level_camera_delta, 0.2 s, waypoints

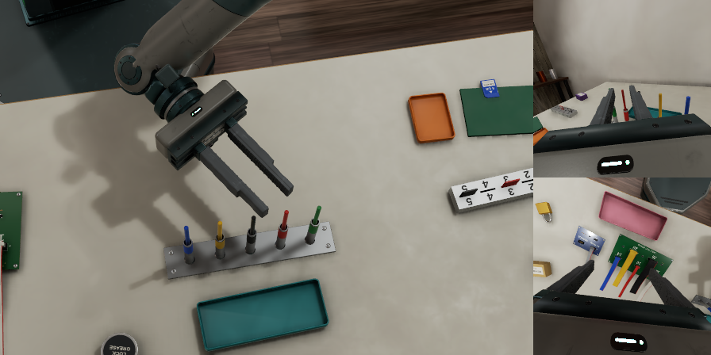R -497 1083 395, 0 100 0, 94 0 34, 128. L 62 1109 421, 69 2 -73, -73 0 -69, 35. Camera 1258, 5 93 37, 100 -5 0

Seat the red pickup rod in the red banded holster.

R500500500500500500500 L458409544500500500546
